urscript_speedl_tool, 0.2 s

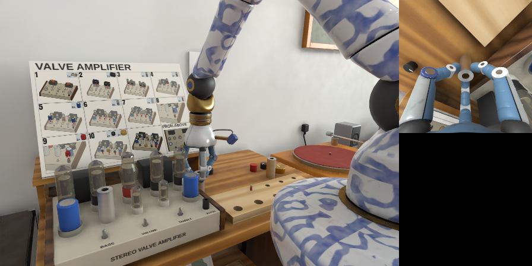R 3 292 661, 0 100 1, -76 0 -65, 23, tips 0 -19 146, 17 10 146, -18 10 146. Base. Camera 1151, 0 25 97, 100 -1 0

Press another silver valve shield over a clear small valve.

speedl(in_tool([0.000, 0.000, 0.000, 0.00, 0.00, 0.00]), a=5)
rq_move(241)
set_thumb([0.000, 0.000, 0.000])
set_index([0.001, -0.005, -0.001])
set_middle([0.000, 0.000, 0.000])
set_base([0.000, 0.000, 0.00])
